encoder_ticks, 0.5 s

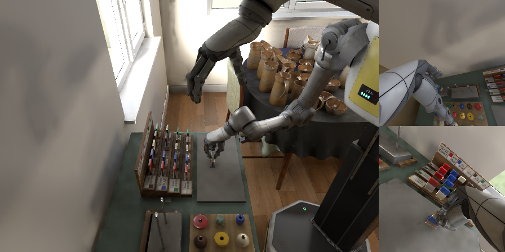R joints -5 13 -10 114 -12 -75 38, 507 -344 68, 4 -2 -100, 91 -42 5, 0, tips 17 41 134, 17 61 135, 7 47 76, -11 44 68. L joints 114 31 -72 71 -100 87 -116, 648 -89 598, 0 0 -100, -100 0 0, 104, tips 9 10 133, 25 -112 135, 6 -113 135, -11 -113 131. Torso joints 865. Base. Camera 898 336 888, -30 -71 -64, -91 41 -3
1990,2192,1933,3346,1909,1199,2480,0,17,41,134,17,61,135,7,47,76,-11,44,68,3341,2398,1227,2853,907,3042,734,104,9,10,133,25,-112,135,6,-113,135,-11,-113,131,865,0,0,2048

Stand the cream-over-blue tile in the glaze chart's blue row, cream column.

2039,2214,1961,3384,1951,1119,2455,0,18,54,129,19,48,130,7,47,71,-11,45,62,3341,2398,1227,2852,907,3042,733,104,9,10,133,25,-112,135,6,-113,135,-11,-113,131,865,0,0,2048
